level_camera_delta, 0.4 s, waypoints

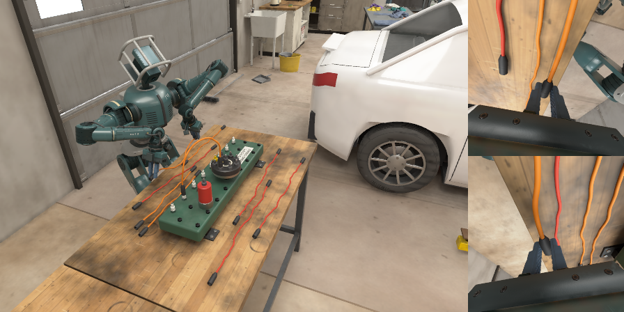R -408 919 1323, -15 93 -34, 91 0 -40, 18. L -237 920 1708, 16 92 36, -91 0 41, 17. Base. Camera 990, -1 53 85, 100 2 0

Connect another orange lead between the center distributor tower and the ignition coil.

R502487503503500499482 L499488496497500501483 B500500500
